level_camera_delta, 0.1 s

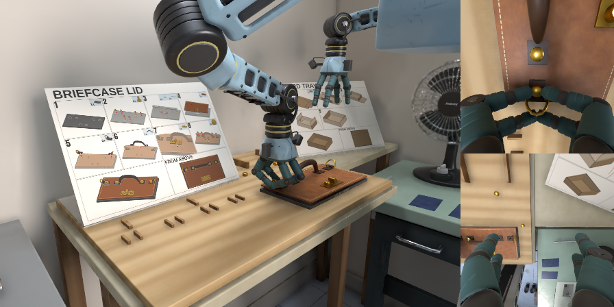R 318 96 994, -1 100 -1, 74 1 67, 112, tips 19 -66 131, 19 66 131, -19 66 131, -19 -66 131. L 110 282 717, 1 100 0, 67 0 -74, 10, tips 19 13 109, 19 -14 108, -19 -6 107, -19 6 107. Base. Camera 314, 0 26 97, 100 1 0

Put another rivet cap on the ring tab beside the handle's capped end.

R500500500500500500500t500499500m500500500r500500500 L499496500500500500501t500501500i500499500m500499500r500501500 B500500500
